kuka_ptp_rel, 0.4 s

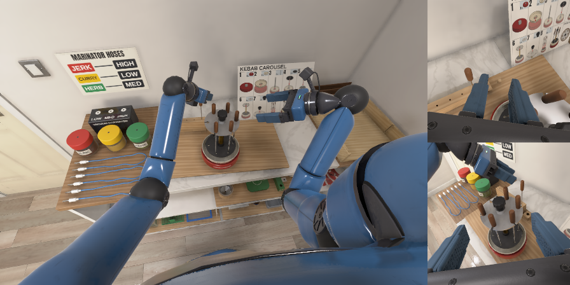R joints 44 21 128 73 -114 146, 476 -331 1278, 62 61 -49, 70 -71 0, 94. L joints -29 44 75 15 -72 162, 693 -190 1193, 50 -56 -66, -75 -66 0, 32. Torso joints 793. Base. Camera 100 -24 1709, 56 -19 -81, -32 -95 0

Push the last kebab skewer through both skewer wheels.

R: PTP_REL {A1 0.13, A2 0.00, A3 -0.08, A4 0.10, A5 -0.02, A6 -0.07}
L: PTP_REL {A1 2.34, A2 4.12, A3 -15.35, A4 -1.14, A5 11.21, A6 0.06}
